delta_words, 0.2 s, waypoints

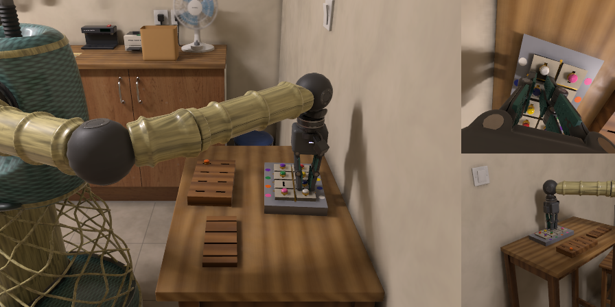R 186 519 888, 0 100 0, -100 0 7, 18. Camera 571, 0 45 89, 100 0 0

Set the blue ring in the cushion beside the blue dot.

R right 0 open 8
